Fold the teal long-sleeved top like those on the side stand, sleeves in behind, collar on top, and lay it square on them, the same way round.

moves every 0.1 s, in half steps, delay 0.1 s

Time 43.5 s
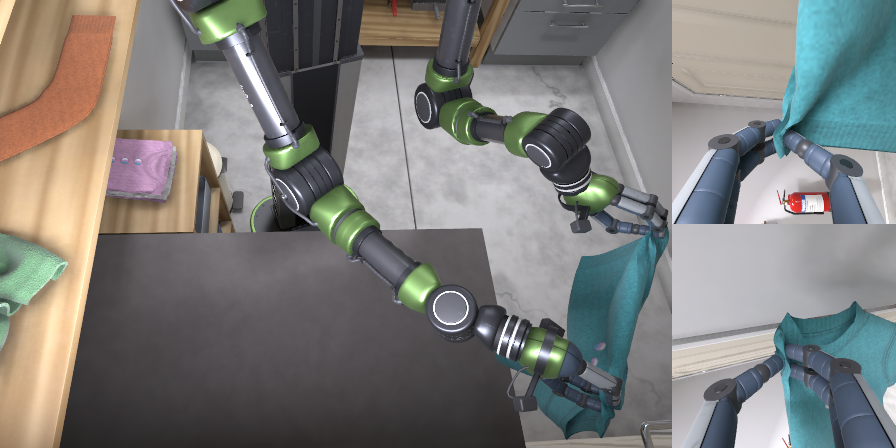C565 R606663265583531454473595515001t500492643i512509645m488509645e498678357 L643663331587508452493600504000t500507643i512491646m488491646e570696420

L502494501
hold
R496498502
hold
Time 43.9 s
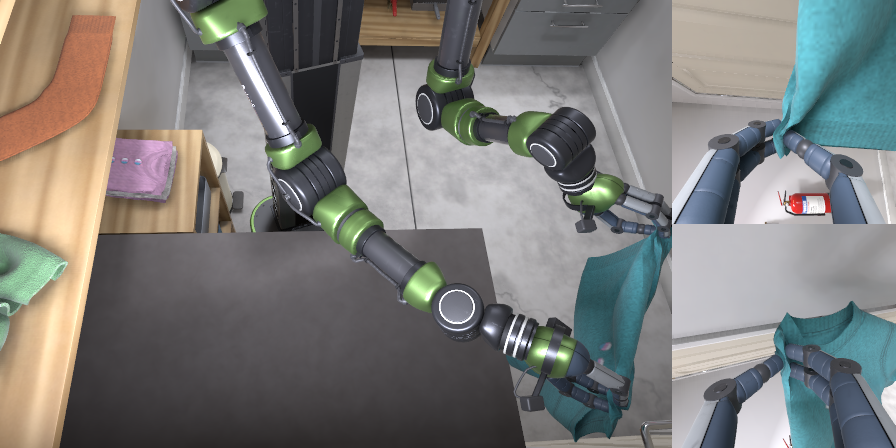C565 R607662265583531454473595515001t500492643i512509645m488509645e499678357 L643662331587507452494600504000t500507643i512491646m488491646e571696419

hold
hold
hold
R496496502
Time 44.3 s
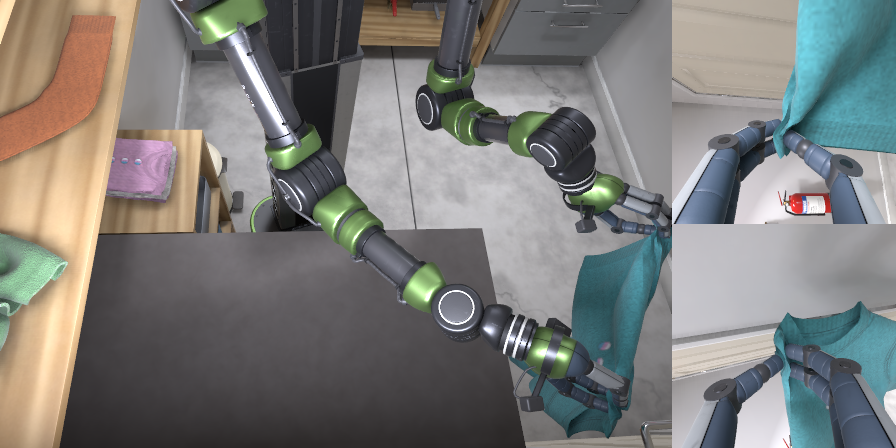C565 R607662265583531454473595515001t500492643i512509645m488509645e499678357 L643662331587507452494600503000t500507643i512491646m488491646e571696419

R493496502 L495496503
hold
hold
L496498502
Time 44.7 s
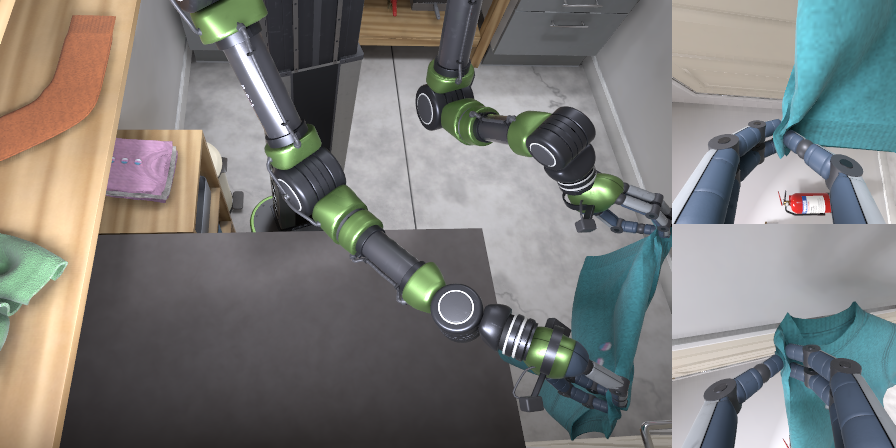C565 R606662265583531454473595515001t500492643i512509645m488509645e498678357 L643662331587507452494600503000t500507643i512491646m488491646e571696419

hold
hold
hold
hold
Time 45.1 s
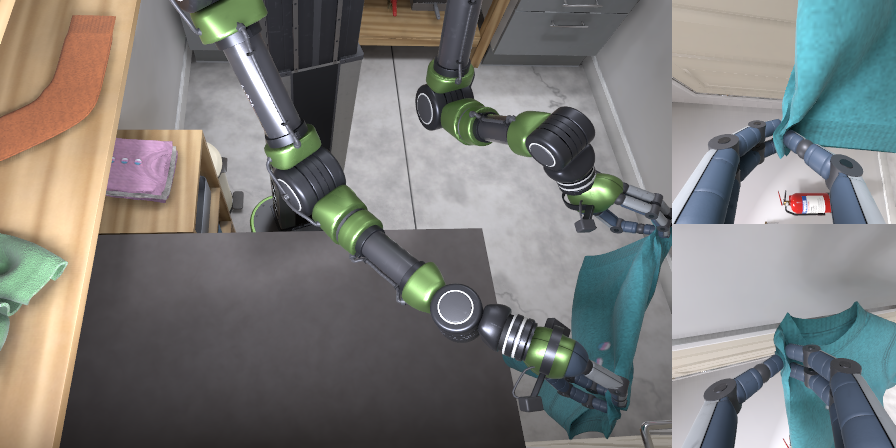C565 R606662265583531454473595515001t500492643i512509645m488509645e498678357 L643662331587507452494600503000t500507643i512491646m488491646e571696419

hold
hold
hold
hold
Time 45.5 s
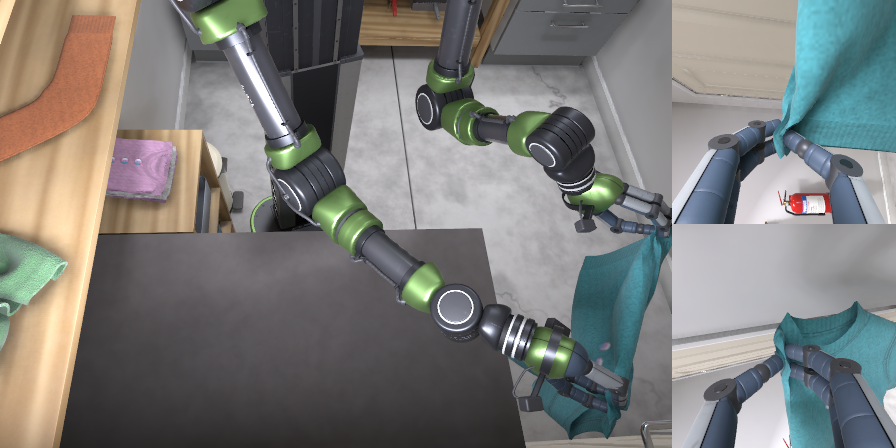C565 R606662265583531454473595515001t500492643i512509645m488509645e498678357 L643662331587507452494600503000t500507643i512491646m488491646e571696419

hold
hold
hold
hold
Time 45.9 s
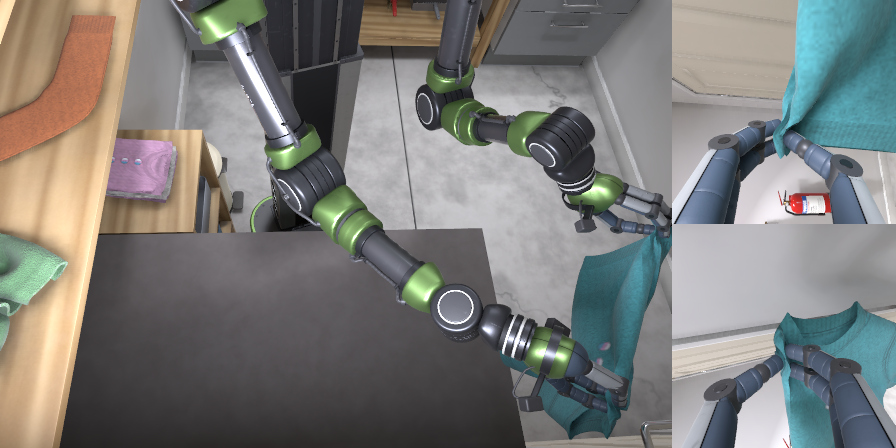C565 R606662265583531454473595515001t500492643i512509645m488509645e498678357 L643662331587507452494600503000t500507643i512491646m488491646e571696419

hold
hold
hold
hold
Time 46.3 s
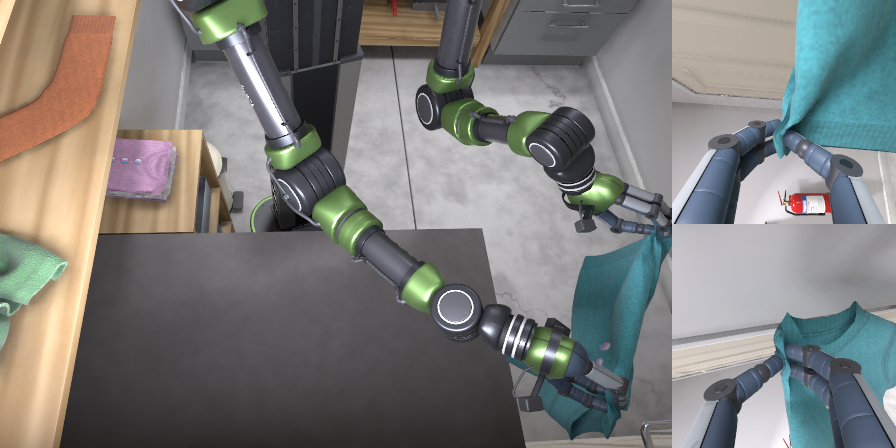C565 R606662265583531454473595515001t500492643i512509645m488509645e498678357 L643662331587507452494600503000t500507643i512491646m488491646e571696419

hold
hold
hold
hold
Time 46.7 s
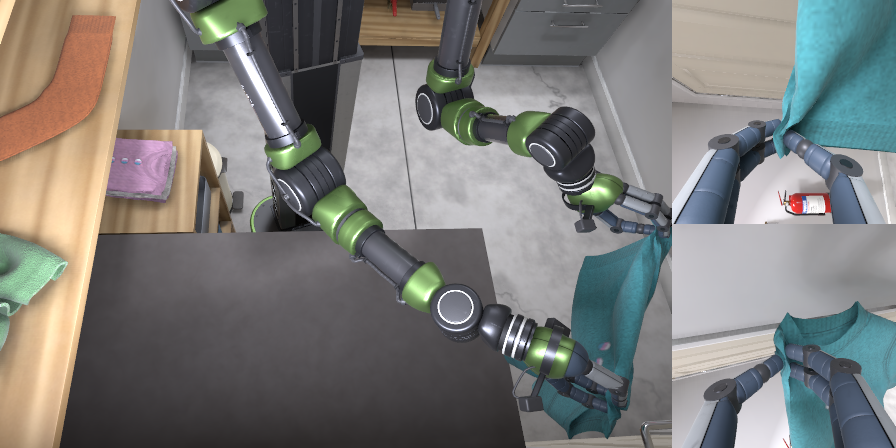C565 R606662265583531454473595515001t500492643i512509645m488509645e498678357 L643662331587507452494600503000t500507643i512491646m488491646e571696419

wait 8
R496498502
R496508502e502508497 L499508502e501510496
R496524502e502524497 L499524502e501526496
R498542503e501542498 L498544503e501542498
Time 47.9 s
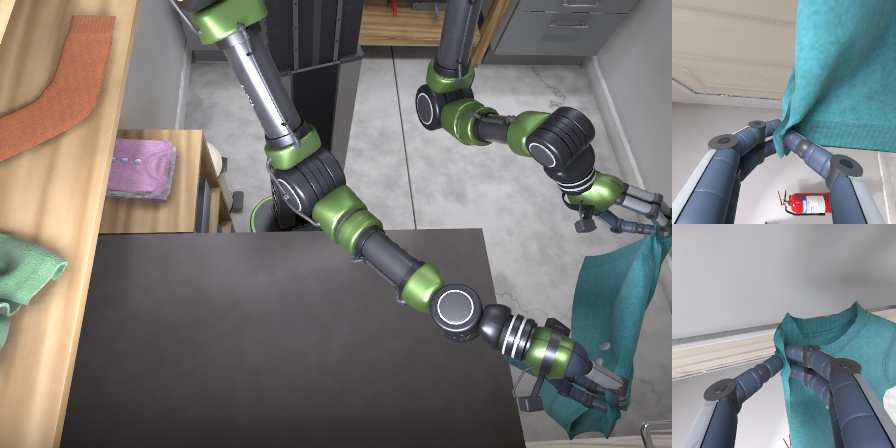C565 R606662265583531454473595515001t500492643i512509645m488509645e498678357 L643662331587507452494600503000t500507643i512491646m488491646e571696419

R498552503e502550497 L498552503e501552498
R499548502e502550497 L498550503e501552496
R499534502e502536497 L497534500e502538494
hold
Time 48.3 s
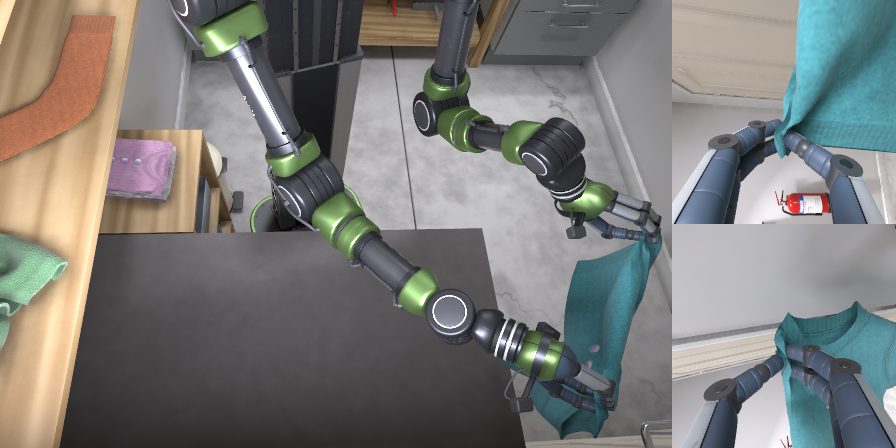C565 R606670265583531454473595515001t500492643i512509645m488509645e498685357 L643670331587507452494600504000t500507643i512491646m488491646e571703420

hold
R495498503
L498498503
L498498503
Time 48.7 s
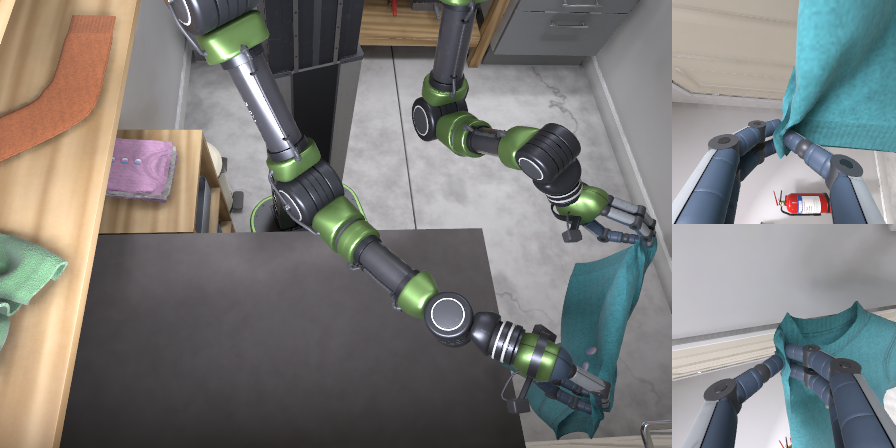C565 R607672265583531454473595515001t500492643i512509645m488509645e498688357 L643672331587507452494600503000t500507643i512491646m488491646e571706419

hold
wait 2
R493506505500498500500 L489506507500498500500
R488512506 L481514511500496500500
R481522508498496499500 L470522515502494501500
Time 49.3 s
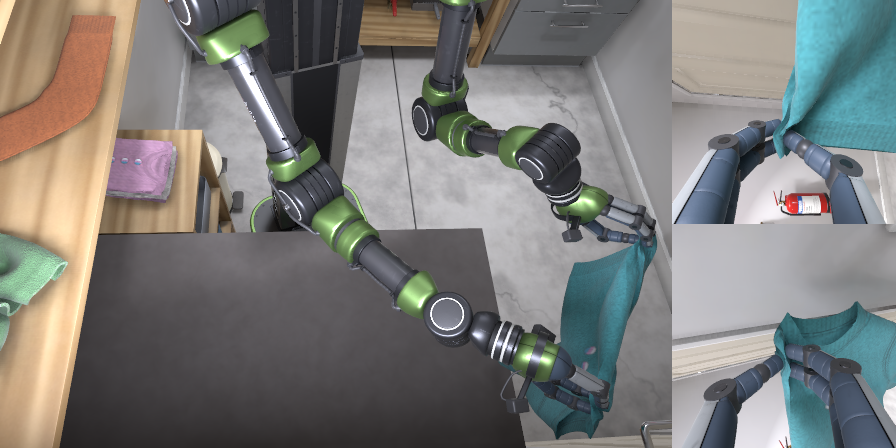C565 R606672265583531454473595515001t500492643i512509645m488509645e498688357 L643672331588507452494600503000t500507643i512491646m488491646e571706419

R477530510500494497500 L464528517500494503500
R471536511500492497500 L455536521500492503500
R467544512500490500500 L449544523500492503500
R460550512500490500500 L440550524502490504500
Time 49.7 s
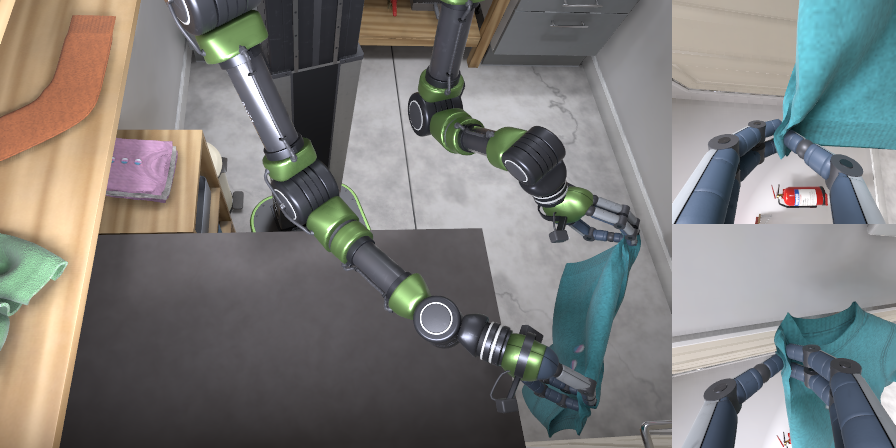C565 R604676266585530457473595514001t500492643i512509645m488509645e496690358 L638676334589508455492600504000t500507643i512491646m488491646e568707423

R455554515500490500500 L433554526503490505500
R449558516502490501500 L426558526505490507500
R445560515500490503500 L422558528504490508500
R442558515500490503500 L419558525504490508500
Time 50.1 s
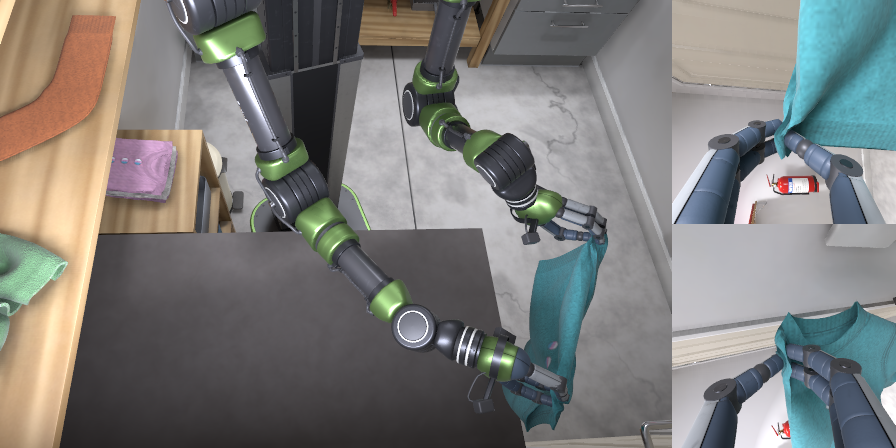C565 R598685268587531461472595513001t500492643i512509645m488509645e491693360 L629685337591511460490599505000t500507643i512491646m488491646e565708430

R440558514502490504500 L417558524503490510500
R438558515502492504500 L416558523504492511500
R438558515502492504500 L416558523506492512500
R436558513501492506500 L416558523504492514500
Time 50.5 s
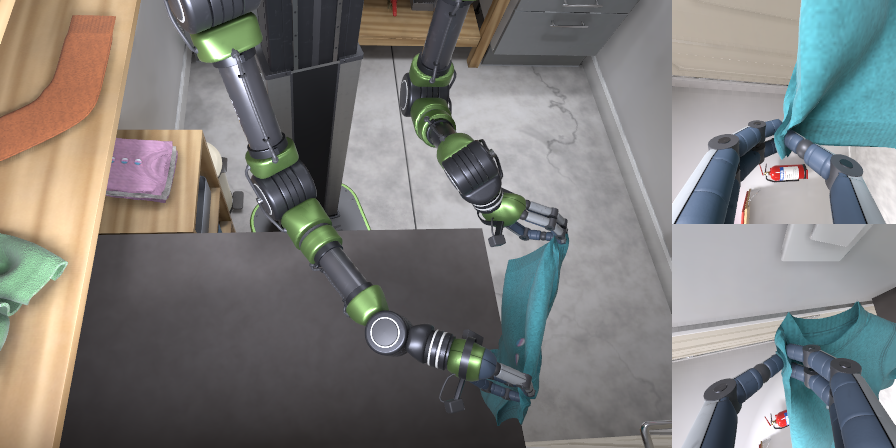C565 R589694270588533466469595512001t500492643i512509645m488509645e485696363 L616694341592516465485599506000t500507643i512491646m488491646e563708436

R436556513501492506500 L417556521504492514500
R435558515502492507500 L417558521504492514500
R435560515503492505500 L417558521504492514500
R434562516504492508500 L417560521504494514500
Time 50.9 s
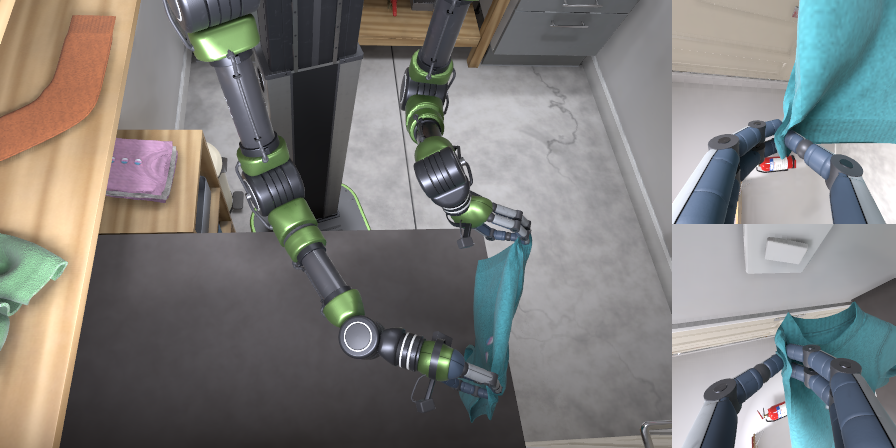C565 R578705272589536470466593511001t500492643i512509645m488509645e479700366 L601705344592525470477597507000t500507643i512491646m488491646e563708439

R435560515504494508500 L420560521504494514500
R435560518504494511500 L420560521505494517500
R436560516504494514500 L421562522505494517500
R435562518505494517500 L421562522506494518500
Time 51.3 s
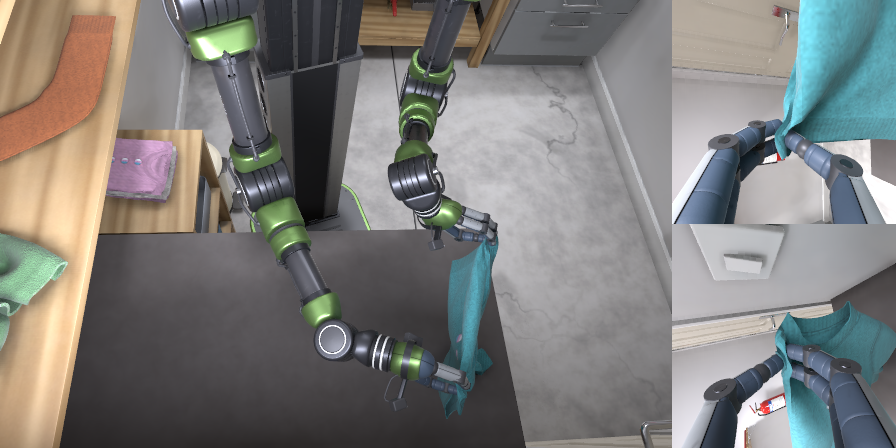C565 R569713274588540474462592512001t500492643i512509645m488509645e475701368 L590713347591531473470595509000t500507643i512491646m488491646e564708439

R435562518504494518500 L421562522506494518500
R434562516505494519500 L421562522505496519500
R432562518505494519500 L421562522504496518500
R432564518505496517500 L423564521504496518500
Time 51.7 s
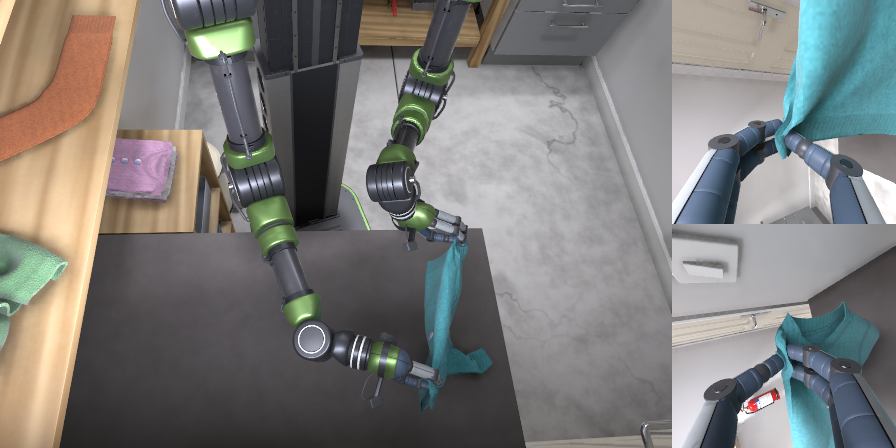C565 R559723276585548478453588512000t500492643i512509645m488509645e471703371 L578723350589540477461592510000t500507643i512491646m488491646e564708439

R432564518505496517500 L423564521505496519500
R433566521505498517500 L426566520505496519500
R435562518503498515500 L428562520505498519500
R452546516 L449546516
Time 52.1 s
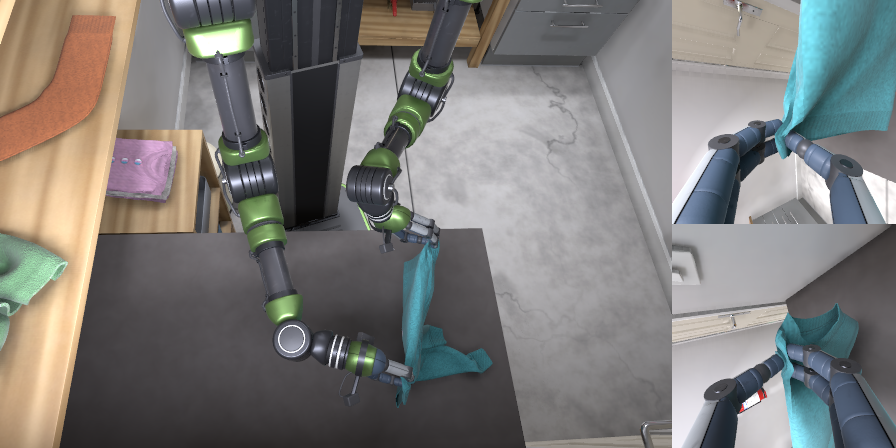C565 R547735279580557481445582514000t500492643i512509645m488510645e467704374 L564735353584550480451587512000t500507644i512491646m488491646e563708438

hold
R488510506500500503500 L488510506
R496502502500500503500
hold
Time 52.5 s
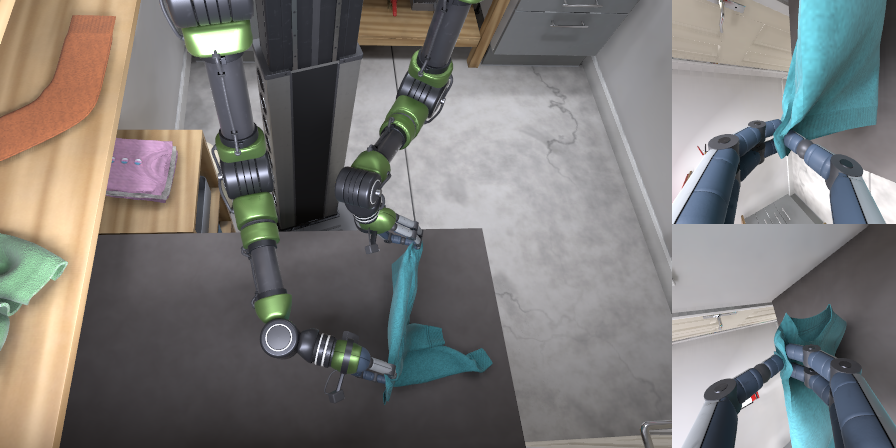C565 R542740280578560482442580514000t500492643i512509645m488510645e466704375 L559740354582554481448584512000t500507644i512491646m488491646e563708438

hold
hold
hold
hold
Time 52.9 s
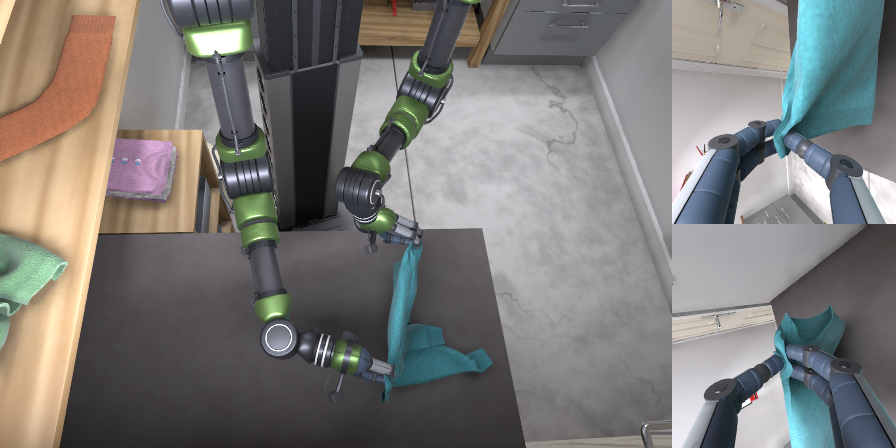C565 R542740280578560482441580514000t500492643i512509645m488510645e466704375 L559740354582554481447584513000t500507644i512491646m488491646e563708438

R503496502 L503500502
hold
R503498502
R503498502
